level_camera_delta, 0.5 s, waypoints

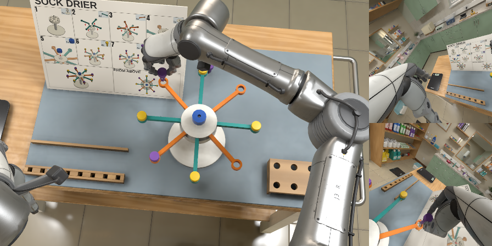R -55 933 489, 0 100 0, -100 0 3, 10, tips 15 31 134, 17 65 136, 7 49 67, -11 46 60. L -281 682 157, 0 100 0, 64 0 -77, 104, tips 9 10 133, 25 -112 135, 6 -113 135, -11 -113 131. Base. Camera 1165, 0 94 35, 100 -1 0

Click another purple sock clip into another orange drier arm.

R500508501500500500490t502518495i502484494m500500500r500499501 L500500500500500500500 B500500500
